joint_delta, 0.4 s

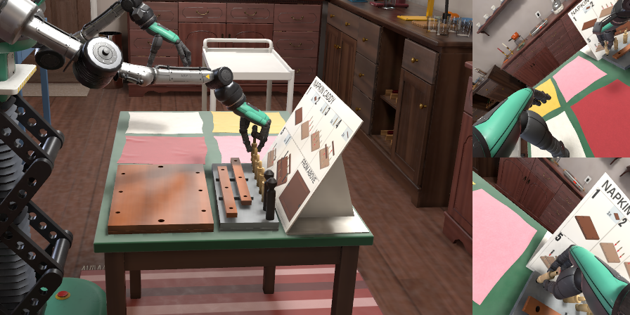R joints 56 2 -51 40 18 -51 38, 647 -62 837, 0 -1 -100, 100 -1 0, 4, tips 15 33 125, 16 59 126, 7 45 63, -10 42 56, -22 42 51. L joints 7 34 -1 128 28 -90 21, 419 264 989, 1 0 -100, -100 0 -1, 96, tips 15 12 123, 21 -106 124, 4 -106 125, -13 -107 122, -28 -104 102. Torso joints 326. Base. Camera 385 -1682 1406, 12 93 -34, 99 -12 3

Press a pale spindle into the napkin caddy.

R508516486536519471503496t501510497i501491497m500500500r500500500l500500500 L501500500500500499500500 B500500500
